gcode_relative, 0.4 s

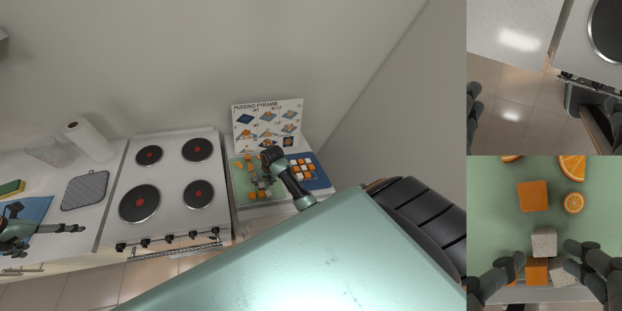R 383 -310 69, 0 0 -100, -26 -97 0, 39, tips 0 -28 146, 12 27 147, -12 27 147. L 419 458 244, 0 0 -100, 0 -100 0, 126, tips 0 75 145, 12 -74 147, -12 -74 147. Base. Head -24 54. Camera 120 -29 791, 54 -24 -81, -41 -91 0

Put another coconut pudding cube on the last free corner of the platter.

T1 G91 G1 X1.9 Y-0.8 Z-22.0 A-0.4 B0.3 C0.0 S38.1
